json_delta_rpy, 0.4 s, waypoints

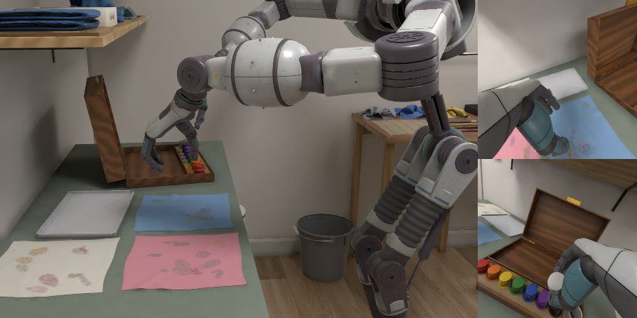R 695 -236 136, 11 22 -97, 97 17 15, 41, tips 22 26 153, 29 87 155, 6 87 154. L 733 304 168, -23 -30 -93, -97 5 22, 66, tips 21 -15 153, 30 -101 154, 5 -101 154. Base. Camera 712 1601 553, -10 -95 -29, -99 11 0

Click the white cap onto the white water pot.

{"right": {"position": {"x": 5.6, "y": -77.3, "z": -28.7}, "rotation": {"roll": -11.2, "pitch": 6.4, "yaw": -3.6}, "grip": 0.21, "thumb": {"thumb_x": 0.7, "thumb_y": 9.0, "thumb_z": -1.7}, "index": {"index_x": -0.3, "index_y": -6.3, "index_z": -1.1}, "middle": {"middle_x": -0.6, "middle_y": -3.0, "middle_z": -0.8}}, "left": {"position": {"x": -12.1, "y": 23.8, "z": -8.2}, "rotation": {"roll": 16.3, "pitch": -11.9, "yaw": -6.8}, "grip": 0.55, "thumb": {"thumb_x": 0.0, "thumb_y": 0.1, "thumb_z": 0.0}, "middle": {"middle_x": 0.0, "middle_y": 0.0, "middle_z": -0.1}}}
